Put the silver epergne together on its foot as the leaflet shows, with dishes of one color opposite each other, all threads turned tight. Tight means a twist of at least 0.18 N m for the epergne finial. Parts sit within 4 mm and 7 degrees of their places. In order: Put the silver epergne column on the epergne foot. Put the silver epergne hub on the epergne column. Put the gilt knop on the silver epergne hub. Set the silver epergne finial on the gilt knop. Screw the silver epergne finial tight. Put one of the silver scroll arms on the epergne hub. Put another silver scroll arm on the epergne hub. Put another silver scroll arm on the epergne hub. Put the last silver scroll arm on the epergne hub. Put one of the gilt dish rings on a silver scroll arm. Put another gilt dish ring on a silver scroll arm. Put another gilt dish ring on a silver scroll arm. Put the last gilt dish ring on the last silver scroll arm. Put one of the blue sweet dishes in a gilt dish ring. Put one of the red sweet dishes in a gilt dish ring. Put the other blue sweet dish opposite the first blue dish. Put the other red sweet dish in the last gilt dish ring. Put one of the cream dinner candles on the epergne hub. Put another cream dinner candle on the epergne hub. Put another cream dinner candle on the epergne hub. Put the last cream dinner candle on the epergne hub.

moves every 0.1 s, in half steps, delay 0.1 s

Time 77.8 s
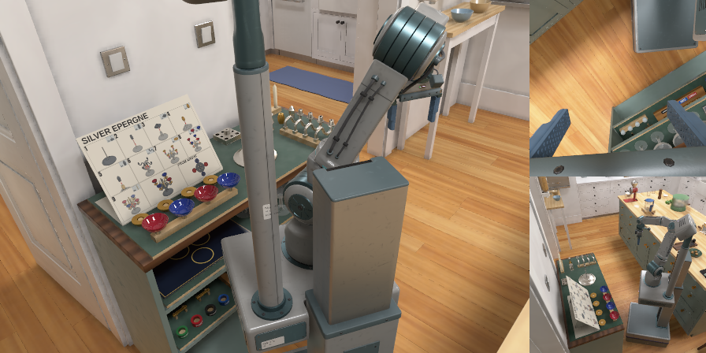C533 R591633503500600499404500473110e558553425

hold
B500500497
B501500488
B501500475
B502500460
R501500499 B502500448
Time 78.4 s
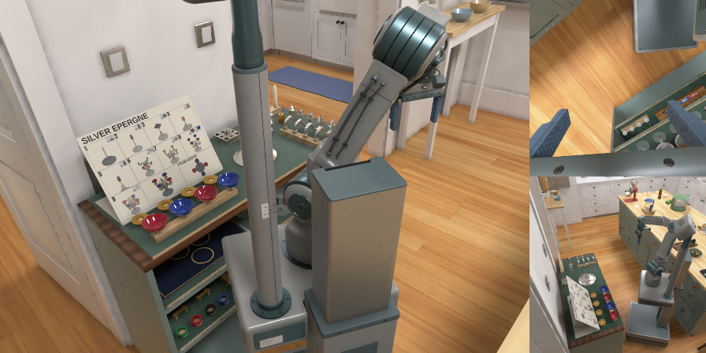C533 R594633501500600499403500475110e558553424

B503500439
B504500431
R501500499 B504500425
B504500419
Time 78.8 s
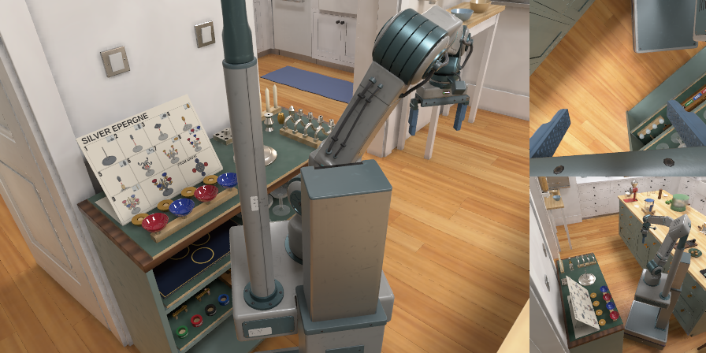C533 R605633490500600499400500491110e557553420

B504500417
B505500416
B505500418
B504500422
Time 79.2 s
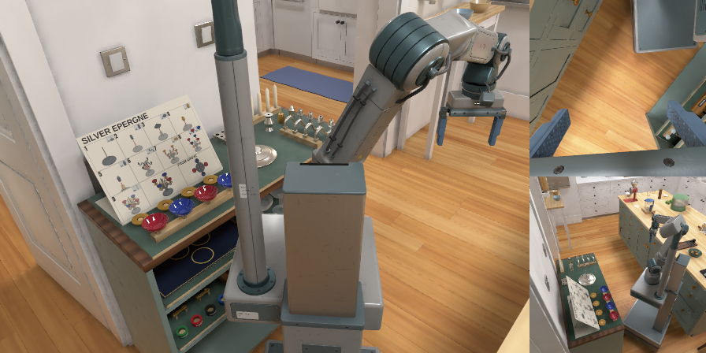C533 R618633469500600499402500517110e554553413

B504500428
B503500436
B503500445
B502500457
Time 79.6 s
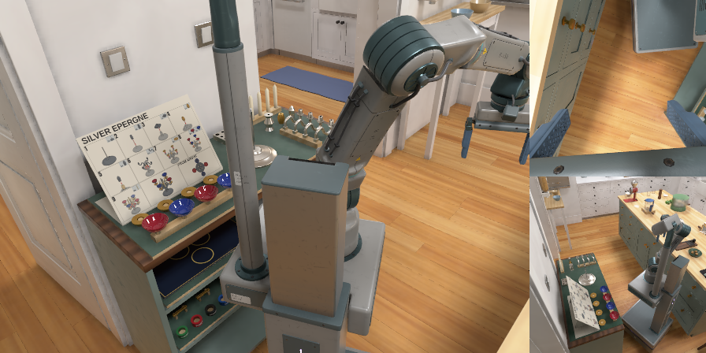C533 R624633453499600500406500534110e551553410

R499500501 B502500469
B501500482
B502500492
B510500491
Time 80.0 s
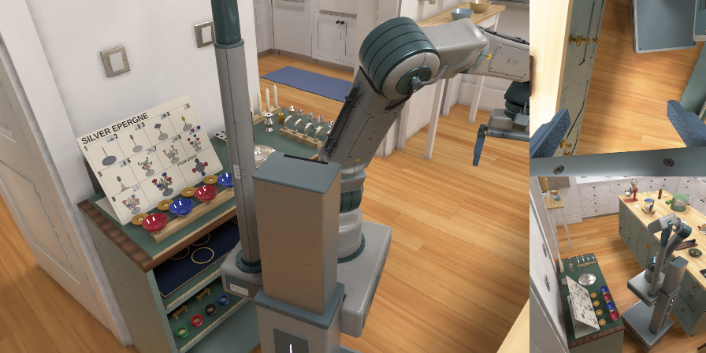C533 R626633444499600500410500544110e549553408

B522500479
B536499463
B548498450
B558497441
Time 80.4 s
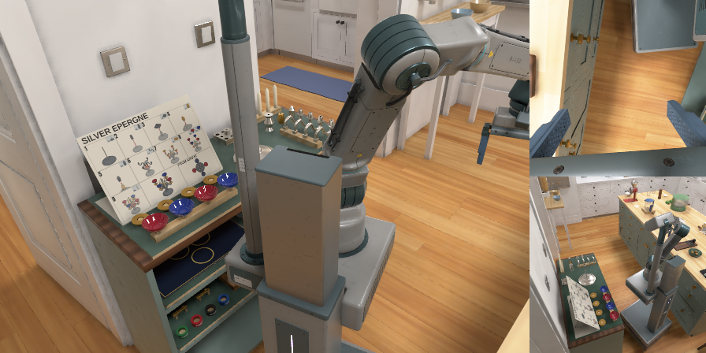C533 R630633445500600500412500548110e552553413

B564496436
R503500500 B567496432
B567495433
B564496436
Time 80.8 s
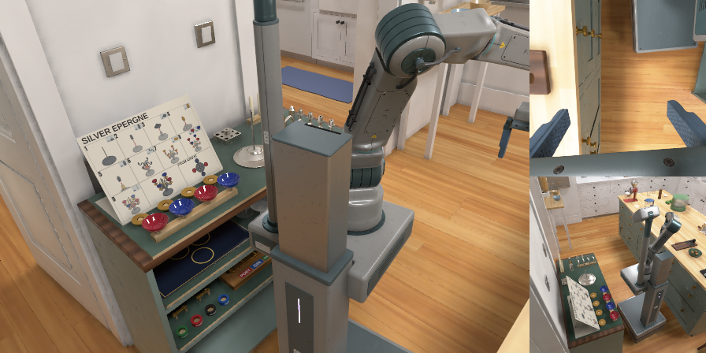C533 R644633448499600500422500562110e561553431

B558496442
B550497452
R499500499 B539498462
B527499476
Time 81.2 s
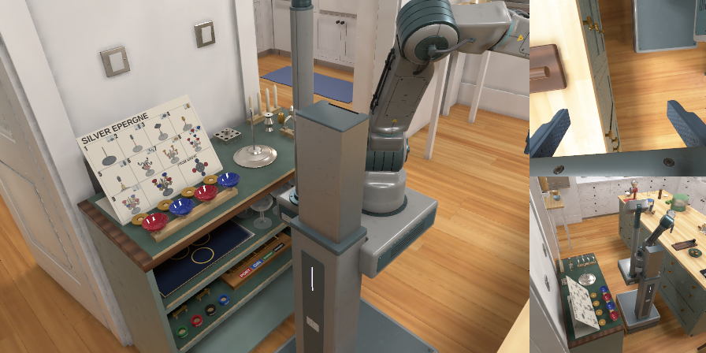C533 R657633449499600500434500575110e572553445

R497500500 B513499490
R497498500 B503499501
B500499510
B502499519
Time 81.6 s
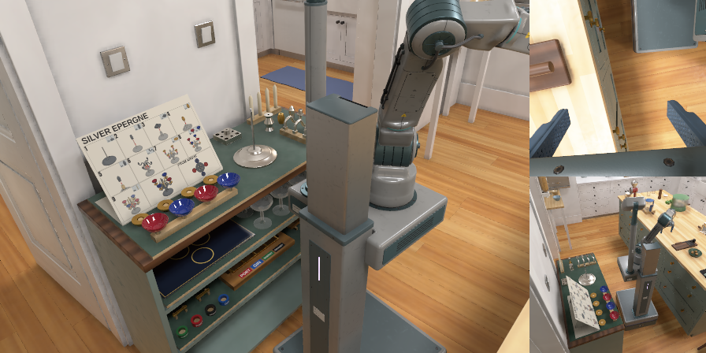C533 R662633449499600500437500578110e577553450

B504499528
R502502504 B505499537
B506499545
B508499553
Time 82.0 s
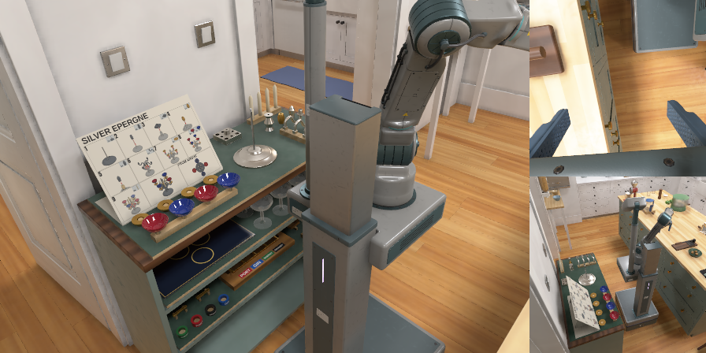C533 R664633457499600500432500573110e580553451

R501500501 B509500560
B510500567
B510500573
B511500579
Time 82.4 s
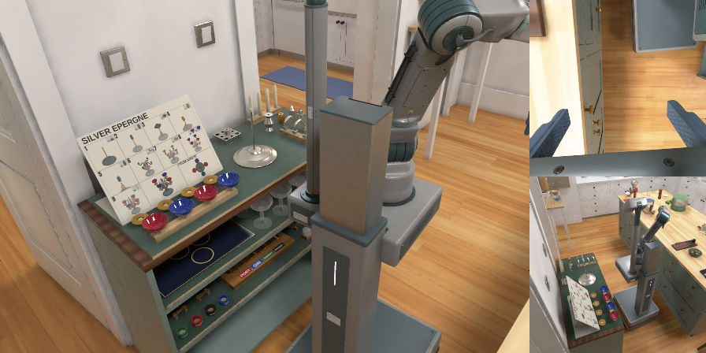C533 R669633476499600500421500562110e587553456

B511500584
B512500588
B512500590
B513500592
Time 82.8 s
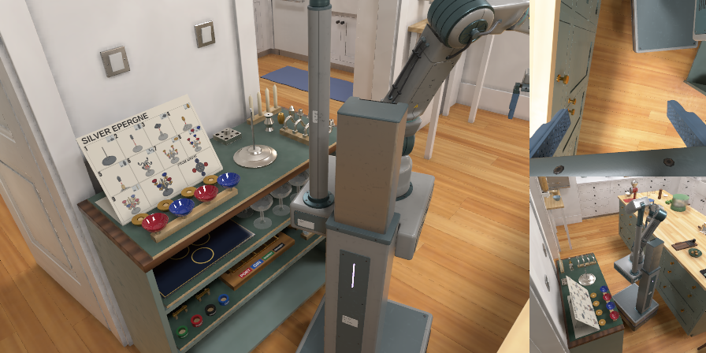C533 R671633502499600500410500543110e594553465

R500500503 B513500594
B514500594
B513500593
B513500591
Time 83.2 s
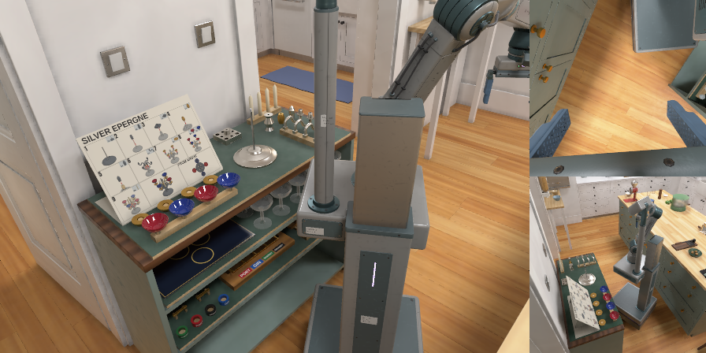C533 R665633535500600499401500516110e602553480

B512500589
B512500585
B511500581
B511500575
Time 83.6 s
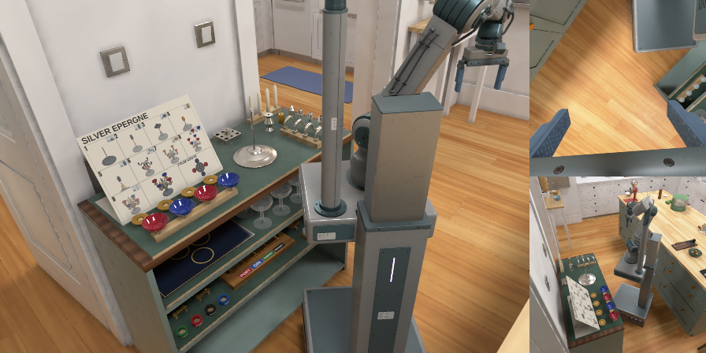C533 R654633557500600499400500496110e604553489

B510500569
R501500499 B509500562
B508500555
B507500546
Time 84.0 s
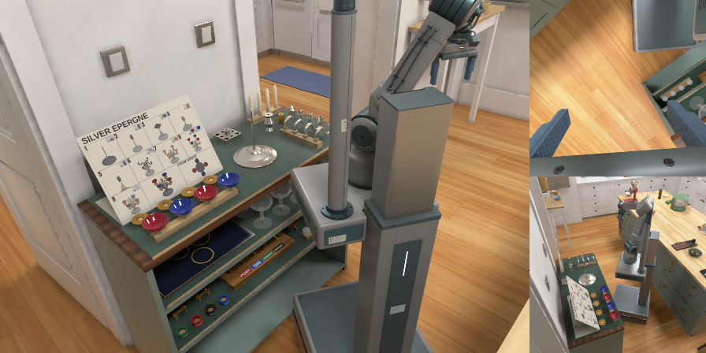C533 R641633576500600499403500477110e605553499

B506500537
B504500528
R501498499 B503500518
B502500508
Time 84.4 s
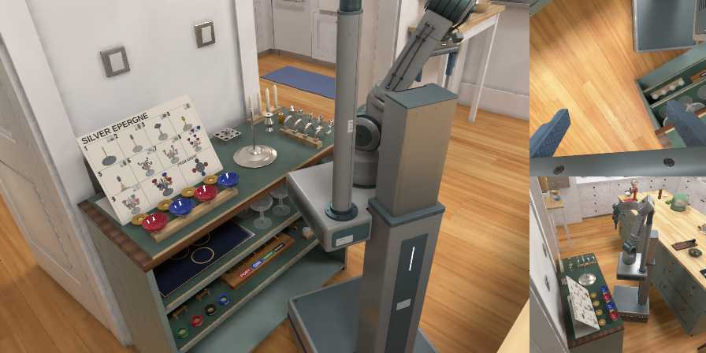C533 R632633585500600499406500466110e604553505

R501500499
hold
hold
hold
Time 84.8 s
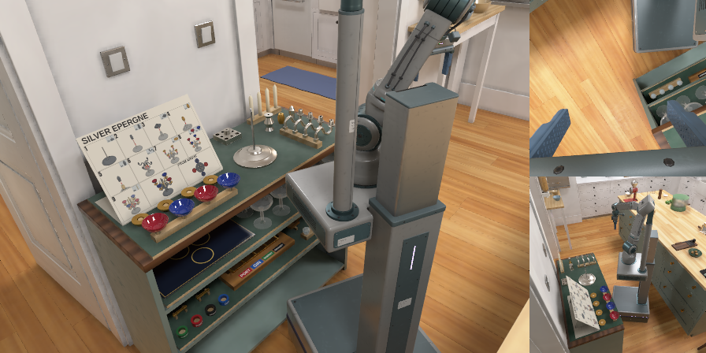C533 R631633586500600499406500465110e604553506

hold
B500500500
R499496501
R493488504501502499500
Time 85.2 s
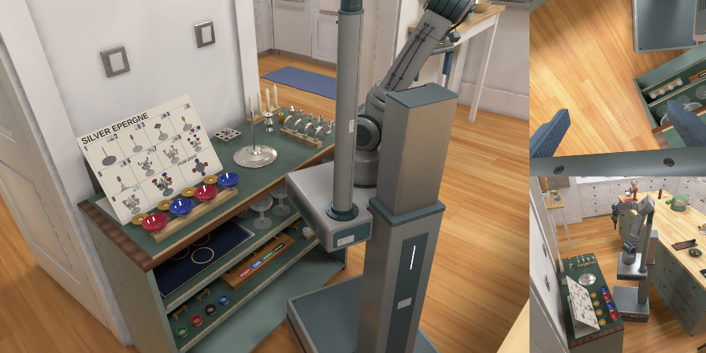C533 R631633586500600499406500465110e604553506

R485480510504506496500
R477470516507510496500
R470464521508512494500
R463458525508512494500
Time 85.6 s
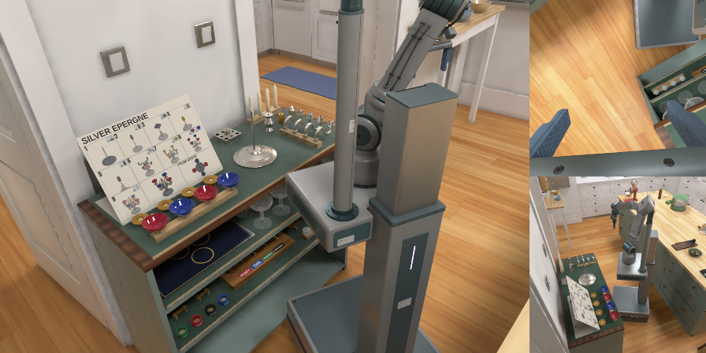C533 R627628589502600503405503469110e598551506

R452456529510514493500
R442456533510516493500e448484503
R433460536510516493500e438482511
R426468541508516494500e436482519
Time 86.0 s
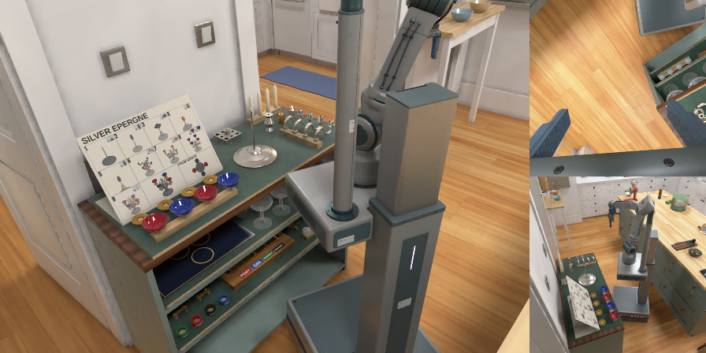C533 R619620594508599508403509478110e591548506

R419476543508518497500e439484525
R415488544506518500500e440486532
R410500544503518500500e443490537
R408512546501516501500e446492543
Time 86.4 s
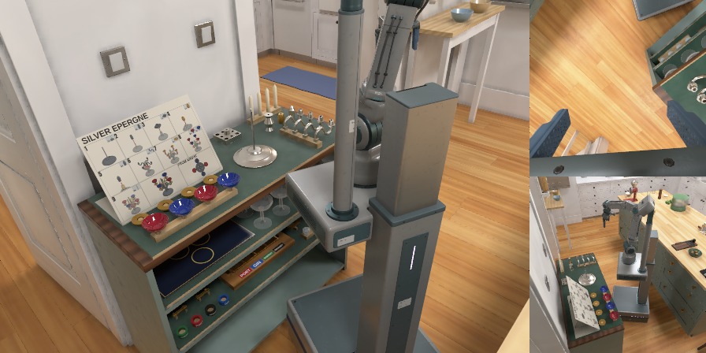C533 R603615603512599512401513491110e578545511

R410522541499516504500e454496547
R412532539497516506500e459498550
R416538534496516507500e466500551
R420542530495516509500
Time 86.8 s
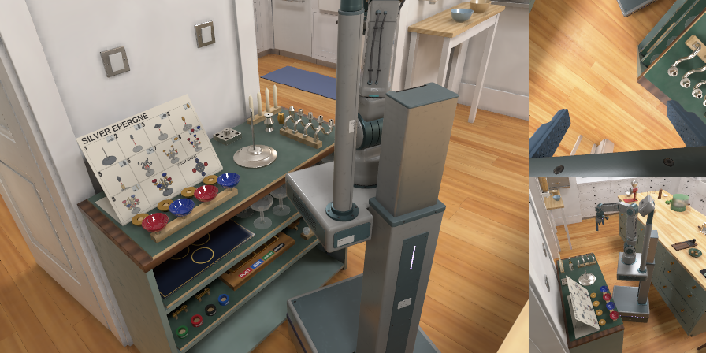C533 R585619612512599510401512503110e568544520

R426542524495516512500
R433540519495514512500
R443536515493512510500
R451532512493510510500e498506534
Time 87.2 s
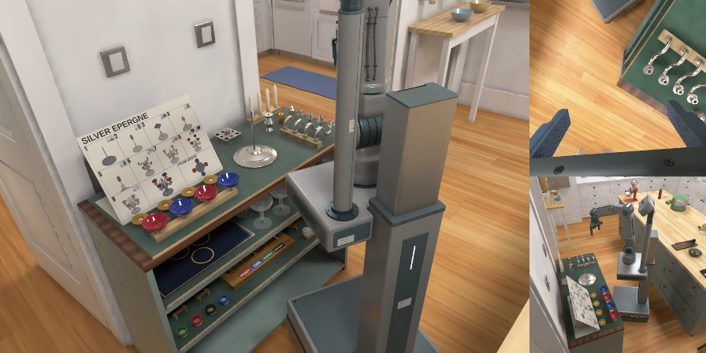C533 R570628617506600505401506514110e564544530

R462528508495508509500
R473520505496508507500
R479514502
R487506502
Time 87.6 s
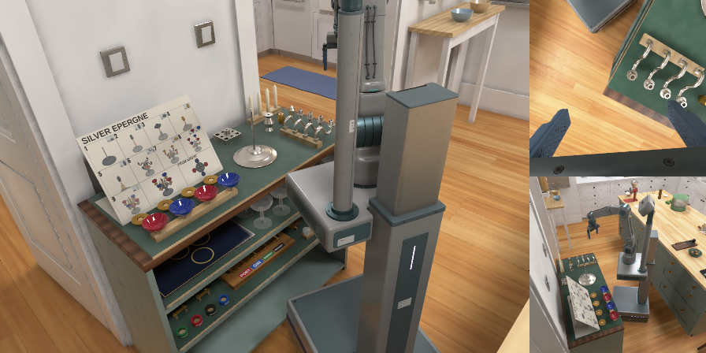C533 R562633619501600500402501520110e564545536

R497502500499500501500
hold
hold
hold
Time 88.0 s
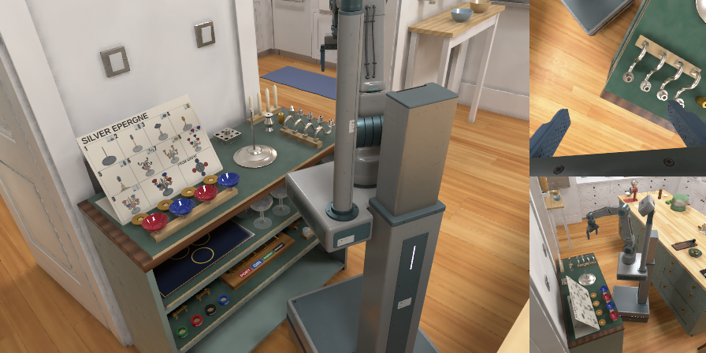C533 R560634619500600500402500521110e563546537

R485510505499504501500
R466522513496508502500
R441538525489514503500
R425548531486518503500
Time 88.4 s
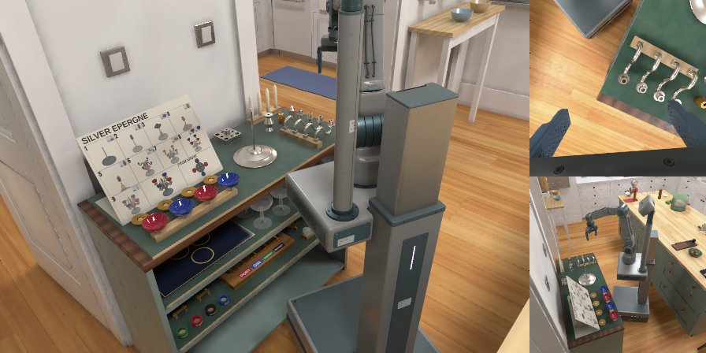C533 R556637621499600497403500524110e563546539

R416554534485520505500e482528584
R412556533483520506460
R413556534485520508460
R411556537488520508468
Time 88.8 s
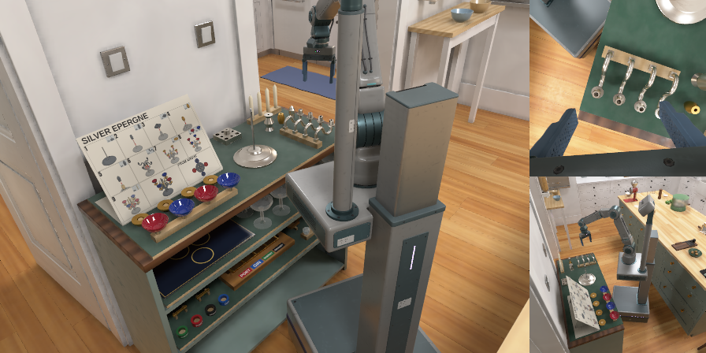C533 R539648628495599486407500538077e559552556

R412554536488520508500
R412554536488520508500
R414556537488518508500
R412556536488518508500
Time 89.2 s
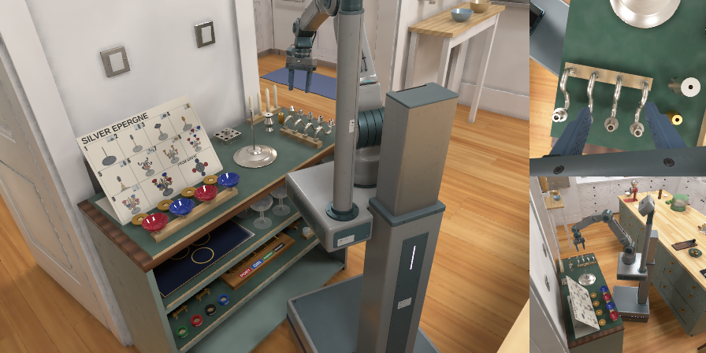C533 R521659636488597478414500550060e552561571

R412554536488520510500
R412554536486522512500
R414554537488522513500
R415552536489520512500
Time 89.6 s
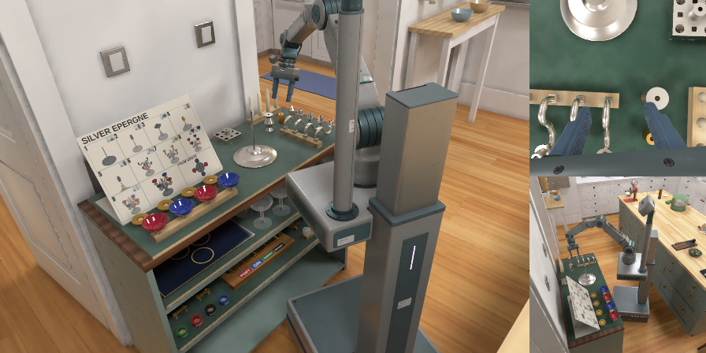C533 R503670643478593471422500562060e545574585

R432540529492516509500
R451528520495512506500
R476514511
hold
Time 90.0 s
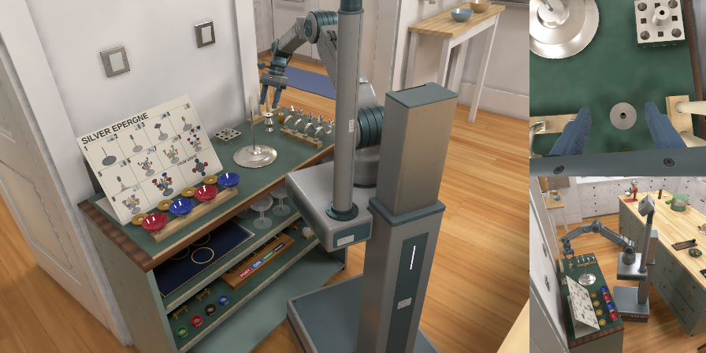C533 R490678649470590469429500570060e539587593

hold
hold
hold
R500514503499500501500
R503530506497500500500
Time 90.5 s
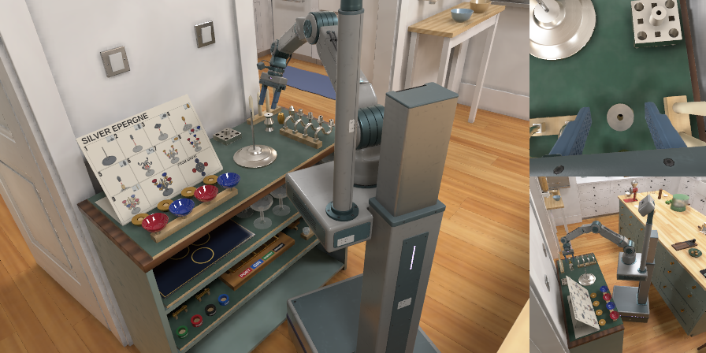C533 R490678649470590470429500570060e539587594

R503546506497500500500
R502548504
R500546500
R500538500
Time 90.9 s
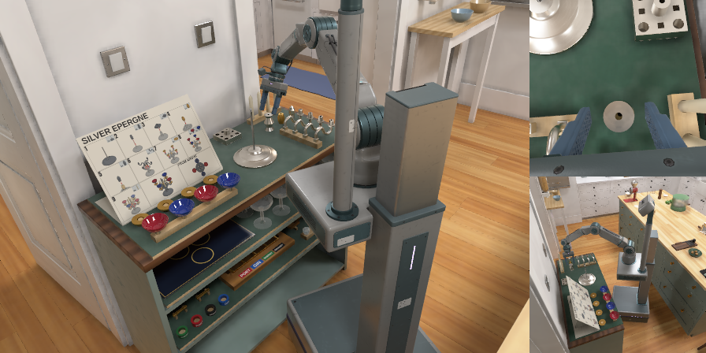C533 R491686650469590468429501570060e539592597

R500522500
R500508500
hold
R501500499500500500460
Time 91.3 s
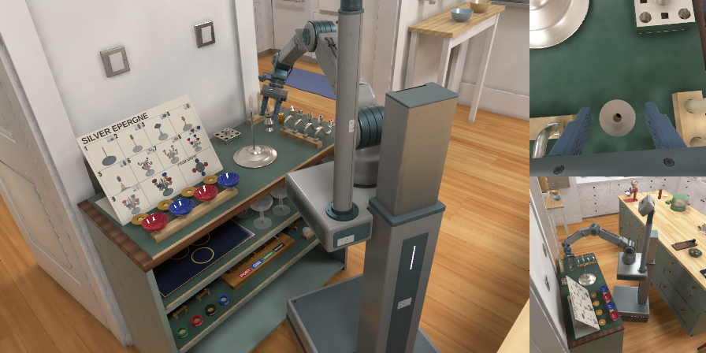C533 R491691650469590468429500570060e538595598

R500500500500500500460
R500500500500500500460
R500500500500500500490
R500500500500500500490
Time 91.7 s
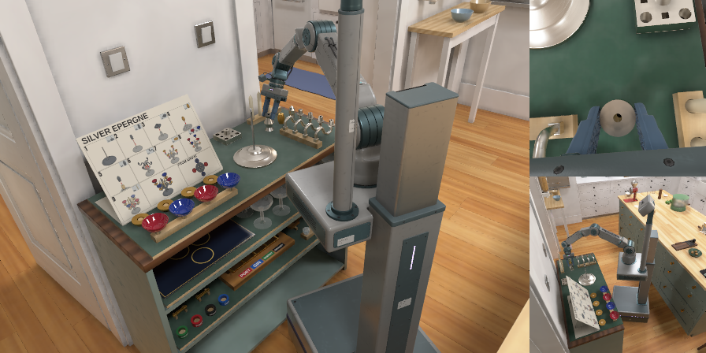C533 R491692650469590468429501570037e538595598

R500500500500500500490
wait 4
R500478500
R498454496
R489428474
R480418448
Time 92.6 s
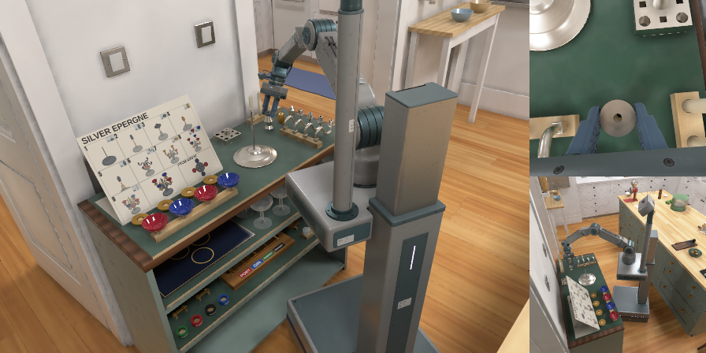C533 R490688650469590468429501570037e539593597

R469414430
R468420423
R466424419
R466426416497500500500
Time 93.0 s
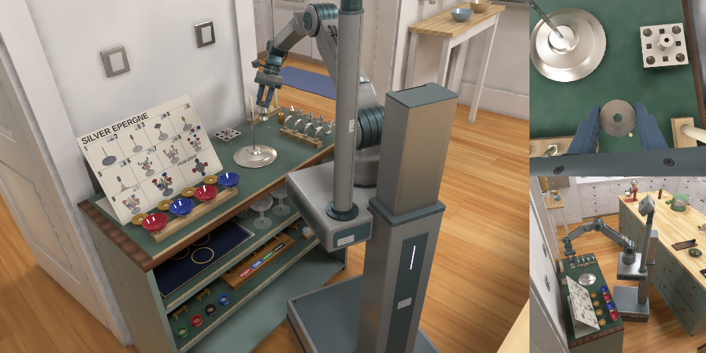C533 R485671637469590468429500570037e538578586

R466426416
R467430421
R474442437
R480458454
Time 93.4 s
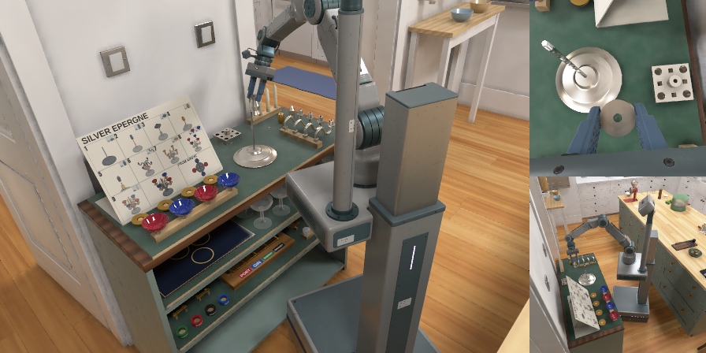C533 R478657621469589468429501570037e538566573

R491478478
R497490492
hold
hold
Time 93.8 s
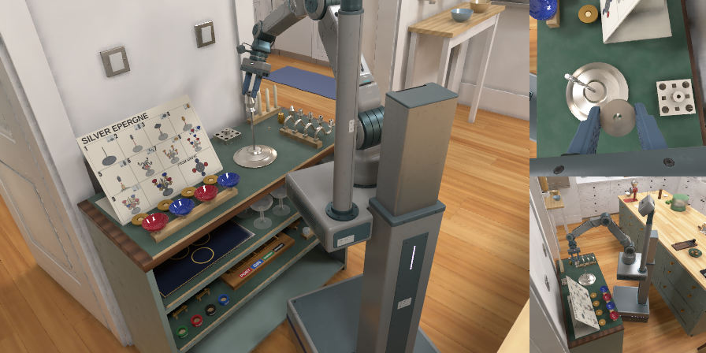C533 R475651615469589467429501570037e539562568

R501480490
R502456477
R503428456
R505418439
